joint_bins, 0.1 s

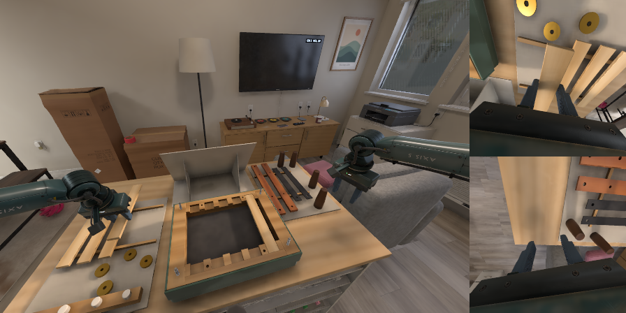R joints 107 55 -116 87 -88 77 -90, 522 -378 190, 8 -12 -99, 87 50 1, 50. L joints 101 72 -118 106 -106 60 -128, 469 393 125, 29 6 -96, -22 97 0, 35. Torso joints 413. Base. Camera 119 1 584, 86 1 -52, 1 -100 0

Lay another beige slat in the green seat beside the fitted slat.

128 128 128 128 128 128 128 115 136 130 135 130 135 141 124 1 128 128 128 128
